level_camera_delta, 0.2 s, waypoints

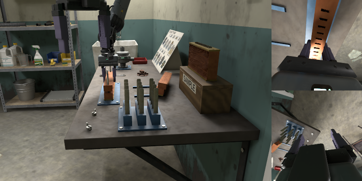R -114 59 495, 0 100 0, -73 0 -68, 94. L -138 301 1053, 0 100 0, -100 0 -6, 39. Base. Camera 374, -1 33 95, 100 2 0

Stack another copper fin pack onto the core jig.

R500500500 L500510500499499500511 B500500500
